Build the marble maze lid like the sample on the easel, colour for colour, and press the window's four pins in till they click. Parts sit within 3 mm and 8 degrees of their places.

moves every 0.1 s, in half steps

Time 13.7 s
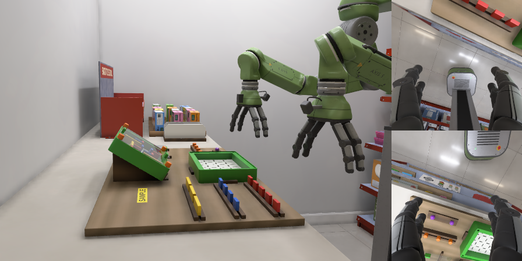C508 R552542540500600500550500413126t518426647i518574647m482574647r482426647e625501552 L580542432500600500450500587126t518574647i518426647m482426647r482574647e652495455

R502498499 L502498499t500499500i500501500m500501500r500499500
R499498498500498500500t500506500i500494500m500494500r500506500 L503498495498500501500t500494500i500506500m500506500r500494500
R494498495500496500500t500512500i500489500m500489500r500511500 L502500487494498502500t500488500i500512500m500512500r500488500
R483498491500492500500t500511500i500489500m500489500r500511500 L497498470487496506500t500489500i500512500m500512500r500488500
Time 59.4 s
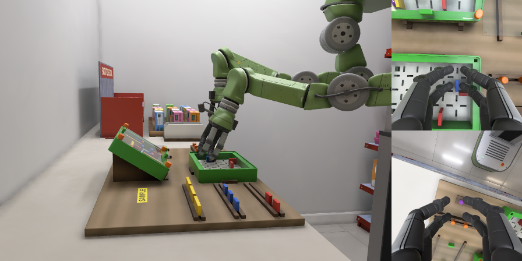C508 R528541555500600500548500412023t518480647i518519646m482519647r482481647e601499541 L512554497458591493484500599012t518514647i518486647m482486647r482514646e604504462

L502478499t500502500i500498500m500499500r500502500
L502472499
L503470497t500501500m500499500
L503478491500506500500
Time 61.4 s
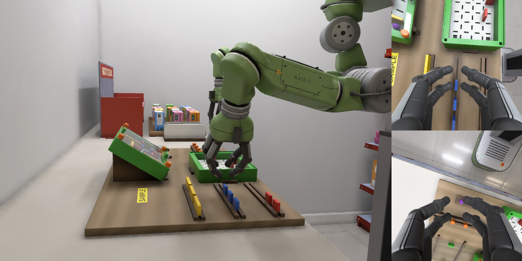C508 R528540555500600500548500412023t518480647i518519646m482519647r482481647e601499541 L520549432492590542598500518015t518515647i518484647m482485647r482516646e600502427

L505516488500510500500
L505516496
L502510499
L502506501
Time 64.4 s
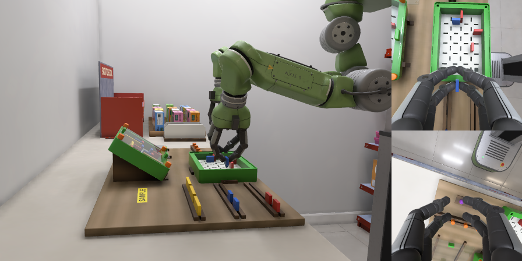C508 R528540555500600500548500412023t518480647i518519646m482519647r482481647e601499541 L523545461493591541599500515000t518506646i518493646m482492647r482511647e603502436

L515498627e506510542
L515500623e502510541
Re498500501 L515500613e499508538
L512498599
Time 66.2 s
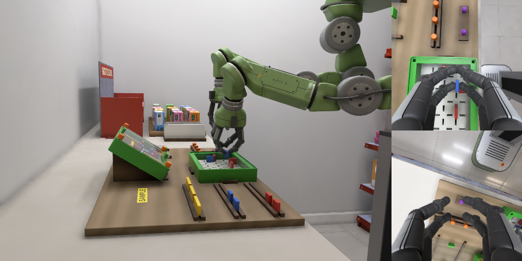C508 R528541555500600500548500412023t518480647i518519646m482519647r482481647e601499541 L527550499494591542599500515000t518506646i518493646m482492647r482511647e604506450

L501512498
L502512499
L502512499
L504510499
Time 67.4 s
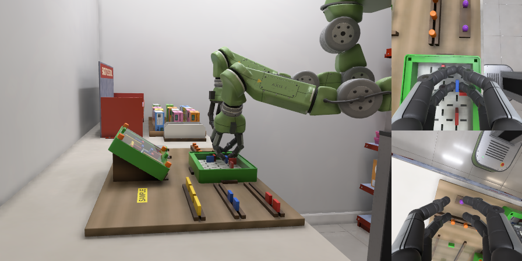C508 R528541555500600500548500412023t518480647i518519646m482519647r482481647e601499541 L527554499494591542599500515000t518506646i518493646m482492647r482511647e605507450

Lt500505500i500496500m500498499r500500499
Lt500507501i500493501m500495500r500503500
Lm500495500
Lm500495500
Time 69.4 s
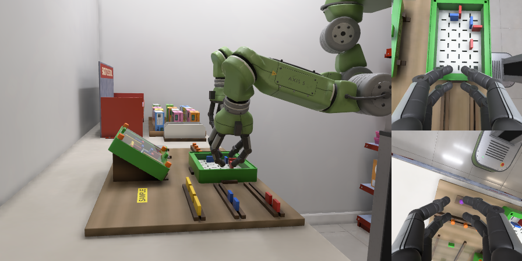C508 R528540555500600500548500412023t518480647i518519646m482519647r482481647e601499541 L524548453493590542599500515015t518515647i518485647m482484647r482516647e604504434

L495500378e479488456
L495498391e477488459
L497498405e478488463
L497500428e483492470
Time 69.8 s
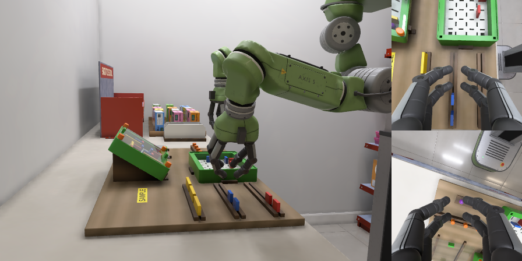C508 R528540555500600500548500412023t518480647i518519646m482519647r482481647e601499541 L523548428493590543599500515015t518515647i518485647m482484647r482516647e600501425

L499504448e485496477
Re498498501 L499510469e490504486
L500516487
L503514495
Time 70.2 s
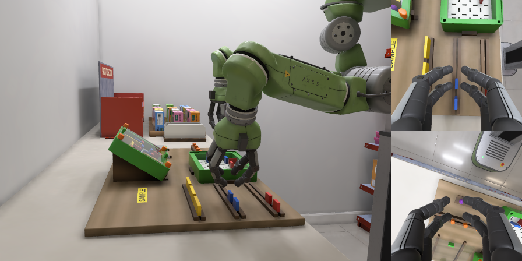C508 R528540555500600500548500412023t518480647i518519646m482519647r482481647e601499541 L522551420494590542599500515015t518515647i518485647m482484647r482516647e598502422

L504512499
hold
hold
hold
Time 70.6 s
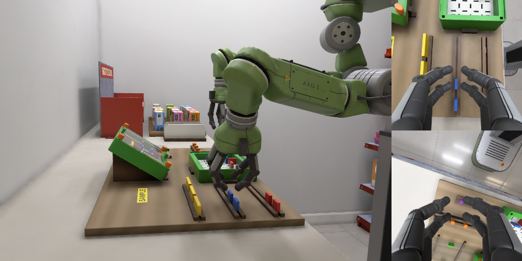C508 R528540555500600500548500412023t518480647i518519646m482519647r482481647e601499541 L523552420493591542599500515015t518515647i518485647m482484647r482516647e599503422

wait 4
L501498502
hold
L502500501
hold
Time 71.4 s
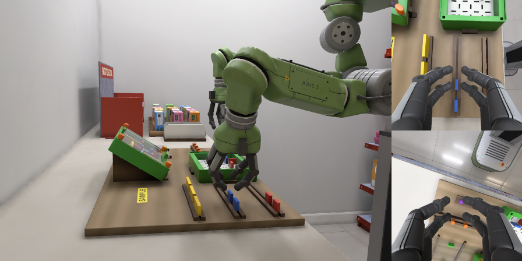C508 R528540555500600500548500412023t518480647i518519646m482519647r482481647e601499541 L522552420493591542599500515015t518515647i518485647m482484647r482516647e599503422

hold
L502502499
L502506499
L502510499
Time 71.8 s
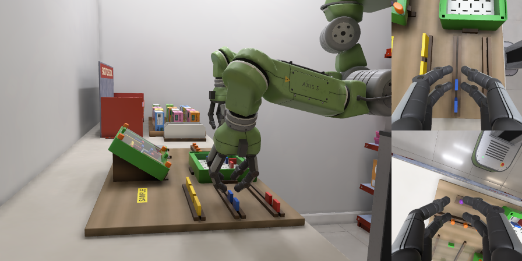C508 R528540555500600500548500412023t518480647i518519646m482519647r482481647e601499541 L522553420493591542599500515015t518515647i518485647m482484647r482516647e599503422

L502512501
L502510501
L502506499t500496500i500503500m500503500r500497500
L502502499t500494500i500505500m500505500r500495500
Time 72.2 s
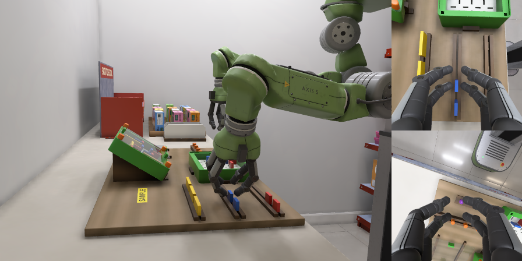C508 R528540555500600500548500412023t518480647i518519646m482519647r482481647e601499541 L522556420494591542599500515014t518515647i518485647m482485647r482515647e599504422

Li500505500r500495500
Lt500494500i500506500m500505500r500495500
Lt500494500i500506500m500505500r500495500
Li500506500m500505500r500495500
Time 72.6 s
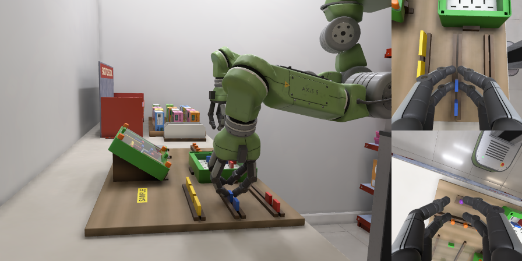C508 R528540555500600500548500412023t518480647i518519646m482519647r482481647e601499541 L522556420493591542599500515001t518508647i518490647m482489647r482511647e599504422

L502496501t500498499i500503499m500503499r500497499
L502486501t500496497i500507496m500508496r500492496
L502474501t500497498i500504497m500506497r500494497
L502458508m500505497
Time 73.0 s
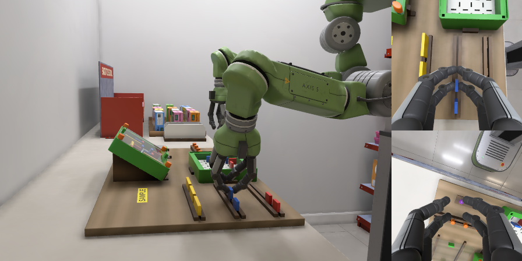C508 R528540555500600500548500412023t518480647i518519646m482519647r482481647e601499541 L522553421493591542599500515000t518506646i518493646m482491647r482510647e599503422

L502450520t500498499m500505498
L502462541
L501480560
L499492582
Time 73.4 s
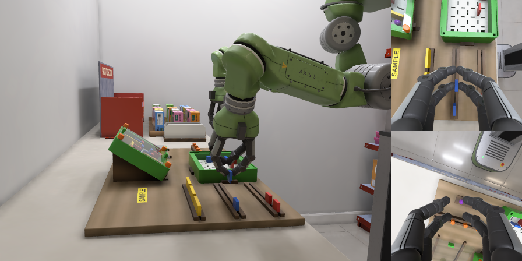C508 R528540555500600500548500412023t518480647i518519646m482519647r482481647e601499541 L522546429493591542599500515000t518506646i518493646m482490647r482510647e600500425

L498496601
L501500615e506512542
L501498623500500500500e505514544
L501500625
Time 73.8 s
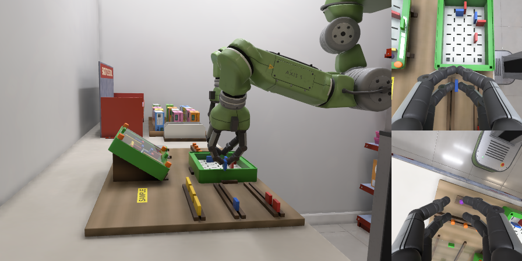C508 R528541555500600500548500412023t518480647i518519646m482519647r482481647e601500541 L522545453494591541599500515000t518506646i518493646m482490647r482510647e601502435

L500498625
L500498619
L500498606
L500500585
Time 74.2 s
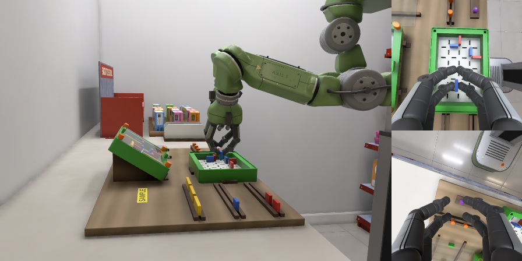C508 R528541555500600500548500412023t518480647i518519646m482519647r482481647e601500541 L521545479494591541599500515000t518506646i518493646m482490647r482510647e601502444

L500504565
L502512543
L503516524
L503516510
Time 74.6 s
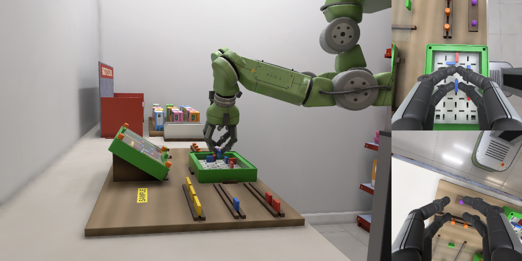C508 R528541555500600500548500412023t518480647i518519646m482519647r482481647e601500541 L521548490494591541599500515000t518506646i518493646m482490647r482510647e600503448

L502512501
L501506498
hold
hold
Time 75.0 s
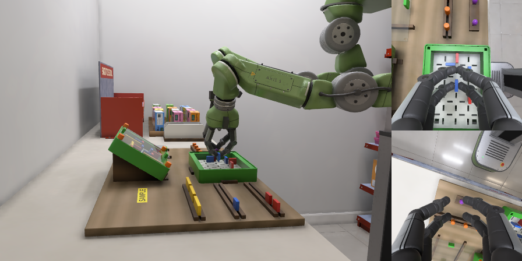C508 R528541555500600500548500412023t518480647i518519646m482519647r482481647e601500541 L521550490494591541599500515000t518506646i518493646m482490647r482510647e600503448

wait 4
L503498497
hold
hold
hold
L502500499
L504504499
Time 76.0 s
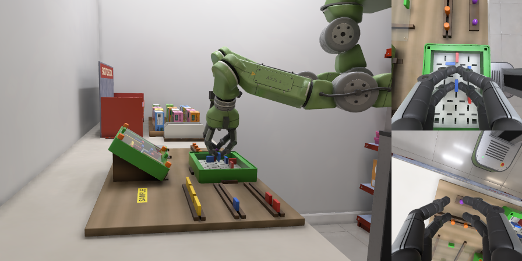C508 R528541555500600500548500412023t518480647i518519646m482519647r482481647e601500541 L521550490494591541599500515000t518506646i518493646m482490647r482510647e600503448

L504508499500502500500
L504512499
L501514498
L501512498
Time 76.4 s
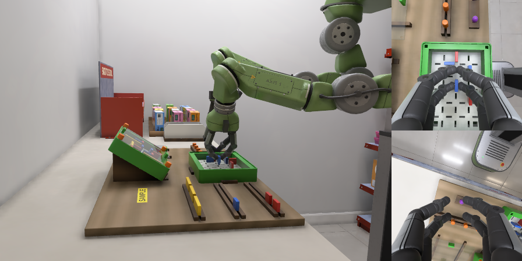C508 R528541555500600500548500412023t518480647i518519646m482519647r482481647e601500541 L521553490494591541599500514000t518506646i518493646m482490647r482510647e600505448

L502508499
L504506499
hold
hold
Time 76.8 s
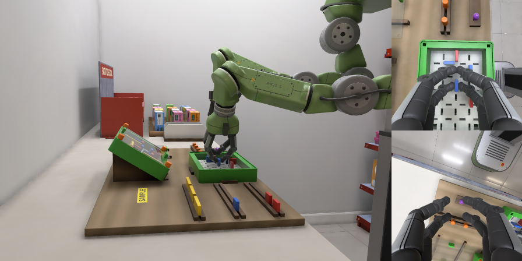C508 R528541555500600500548500412023t518480647i518519646m482519647r482481647e601500541 L521554490494591541599500514000t518506646i518493646m482490647r482510647e600505448

L502498499
hold
hold
L502500499
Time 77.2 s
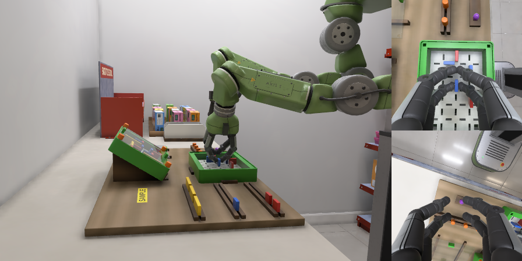C508 R528541555500600500548500412023t518480647i518519646m482519647r482481647e601500541 L521554490494591541599500514000t518506646i518493646m482490647r482510647e600505448

L501502498
L501502498t500499499i500502499m500504498r500496498
Lt500503500i500498500m500500499r500500499
L504500499t500507501i500494501m500497500r500504500
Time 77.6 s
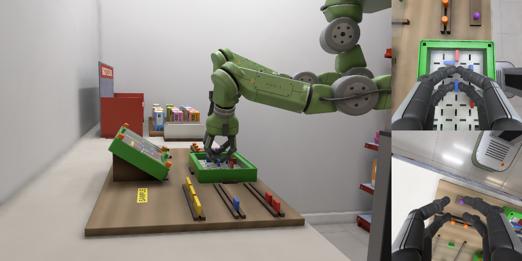C508 R528541555500600500548500412023t518480647i518519646m482519647r482481647e601500541 L521555490494591541599500514000t518507646i518492646m482490646r482510647e600505448

Lt500507500i500494500m500496500r500504500
Lt500505500m500496500r500504500
Li500497500m500498500r500502500
hold
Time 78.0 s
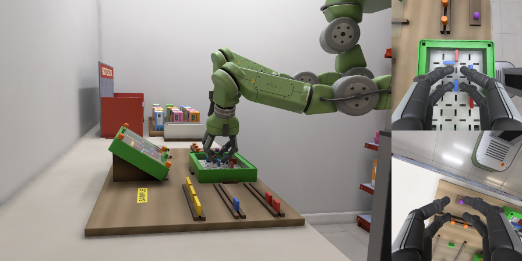C508 R528541555500600500548500412023t518480647i518519646m482519647r482481647e601500541 L521555490494591541599500514010t518513646i518487646m482486646r482514647e600506448

hold
L502490499
L502480499t500502500i500499500m500499500r500501500
L502472499i500498500
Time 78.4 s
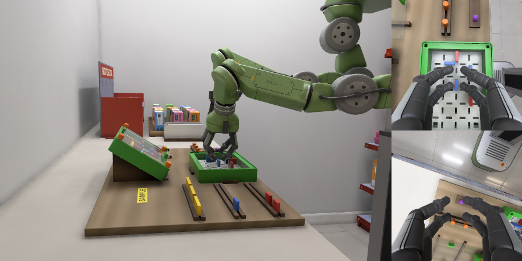C508 R528541555500600500548500412023t518480647i518519646m482519647r482481647e601500541 L521552490494591541599500514013t518514646i518486646m482486646r482514647e600505448

L504470499
L500476492i500499500m500499500r500501500
L495490485
L487498469
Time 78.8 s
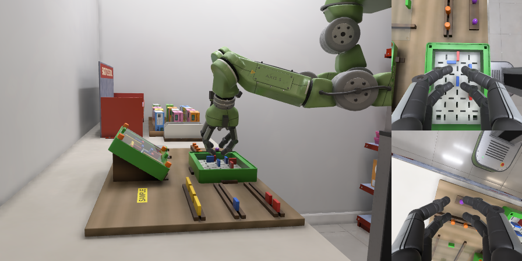C508 R528541555500600500548500412023t518480647i518519646m482519647r482481647e601500541 L520548488494591541599500514015t518516646i518484646m482485646r482515647e599503447

L479500452
L469498432
L459498412
L452498400501498502500
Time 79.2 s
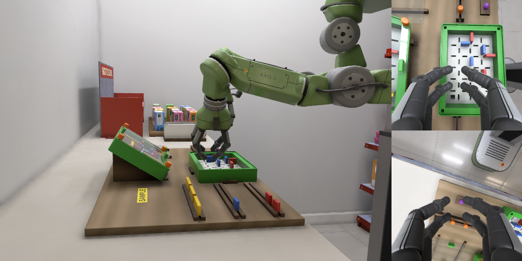C508 R528541555500600500548500412023t518480647i518519646m482519647r482481647e601500541 L512549472494591542599500514015t518516646i518484646m482485647r482516647e594500442

L449498392
L453498397
L459498410
L466500429
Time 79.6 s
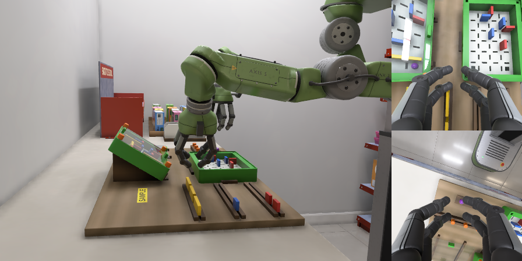C508 R528540555500600500548500412023t518480647i518519646m482519647r482481647e601500541 L502549451494590542599500515015t518516646i518484646m482484647r482516647e584495433

L476500447
L488506466
L495514483
L498516494
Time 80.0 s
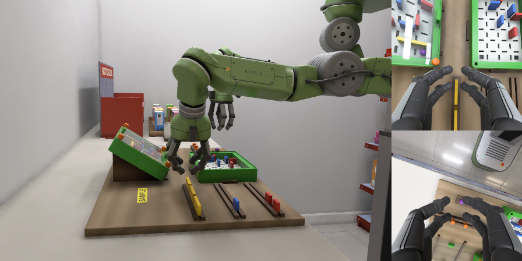C508 R528540555500600500548500412023t518480647i518519646m482519647r482481647e601500541 L499551445494591542599500515015t518516646i518484646m482484647r482516647e579494429

L502514499
hold
hold
hold
L502500499
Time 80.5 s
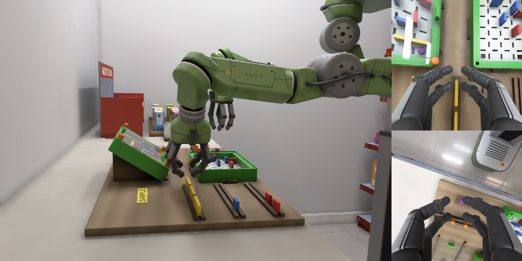C508 R528541555500600500548500412023t518480647i518519646m482519647r482481647e601500541 L498552445493591542599500515015t518516646i518484646m482484647r482516647e580495429

hold
hold
L502502501
L502506501
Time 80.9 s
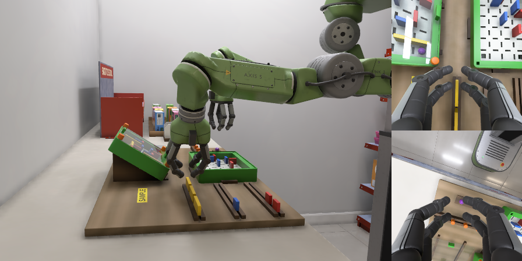C508 R528540555500600500548500412023t518480647i518519646m482519647r482481647e601500541 L498553445493591542599500515015t518516646i518484646m482484647r482516647e579495430

L504510501
L504510499
L502508499
L502506499t500498500i500503500m500503500r500497500
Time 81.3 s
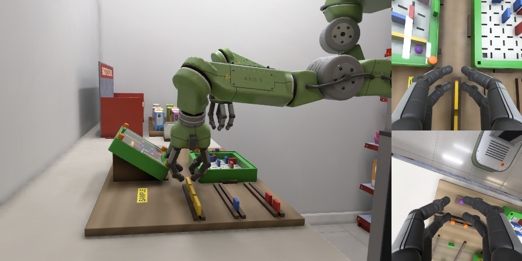C508 R528540555500600500548500412023t518480647i518519646m482519647r482481647e601500541 L498555445493591542599500515015t518516646i518484646m482484647r482516647e579496430

Lt500495500i500505500m500505500r500495500
Lr500495500
Lt500495500i500505500m500505500r500495500
Lt500495500i500505500m500505500r500495500
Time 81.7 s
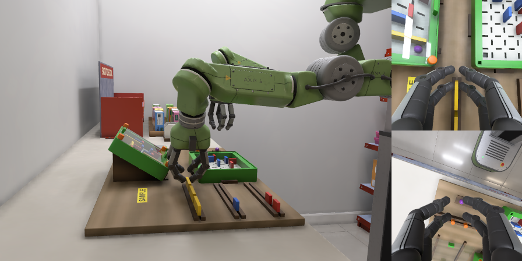C508 R528540555500600500548500412023t518480647i518519646m482519647r482481647e601500541 L498556445493591542599501515005t518511646i518489647m482489647r482511647e579496430

Li500505500m500505500r500495500
Lt500495500i500505500m500500499r500500499
Lt500499499i500503499m500505498r500495498
L502496501t500496497i500507496m500510495r500490495
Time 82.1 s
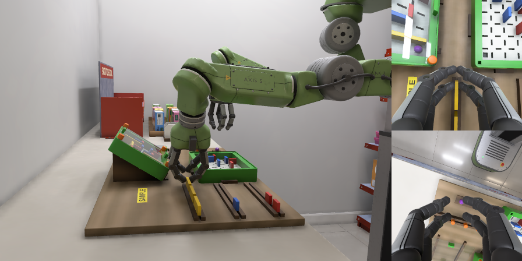C508 R528540555500600500548500412023t518480647i518519646m482519647r482481647e601500541 L498556445493591542599501515000t518507647i518493647m482490647r482511647e579496430

L502486499t500497498i500506497m500509497r500491497
L502472501t500498499i500503498m500506498r500493498
L504456505500494500500
L505450511500488500500
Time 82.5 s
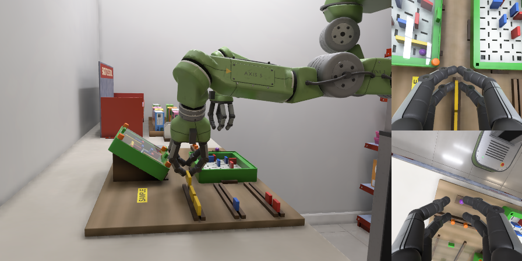C508 R528541555500600500548500412023t518480647i518519646m482519647r482481647e601500541 L498550445492591542599501517000t518507646i518494646m482490647r482510647e580494430

L507462523500478500500
L508480535500468500500
L510492547500454500500
L509498558500442500500
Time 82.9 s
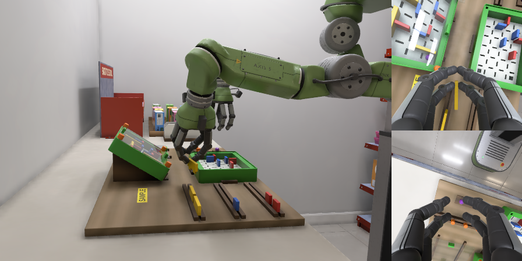C508 R528540555500600500548500412023t518480647i518519646m482519647r482481647e601500541 L499545452483591538592501540000t518507646i518494646m482490647r482509647e587496434

L511500566502434499500
L513498571502430499500
L515498573500428500500
L515500571500426500500
